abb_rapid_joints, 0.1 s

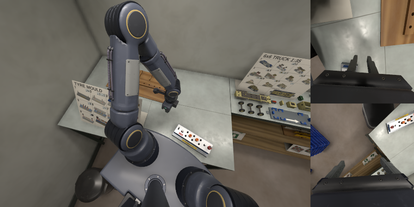R joints -16 -3 -39 97 -21 77 -4, 331 -430 1158, 1 0 -100, 29 96 0, 110. L joints -2 36 6 128 -53 30 -28, 344 157 899, 0 0 -100, 100 8 0, 29. Torso joints 581. Base. Head 35 61. Camera 26 36 1577, 39 27 -88, 57 -82 0
T_ROB_R: MoveAbsJ [-15.7,-3.0,-39.5,96.9,-20.5,77.3,-3.7], vmax, fine, tool0;
T_ROB_R: g_MoveTo 110.0;
T_ROB_L: MoveAbsJ [-2.2,35.7,6.4,127.9,-53.0,30.1,-28.4], vmax, fine, tool0;
T_ROB_L: g_MoveTo 28.8;
Set_torso [581.3];
Set_base [0.0,0.0,0.0];
Set_head [34.6,61.5];

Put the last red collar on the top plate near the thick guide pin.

T_ROB_R: MoveAbsJ [-15.7,-3.0,-39.5,97.0,-20.6,77.3,-3.6], vmax, fine, tool0;
T_ROB_L: MoveAbsJ [8.1,32.0,6.3,127.3,-52.0,30.3,-40.6], vmax, fine, tool0;
Set_base [0.0,-0.1,0.0];
Set_head [34.4,61.4];
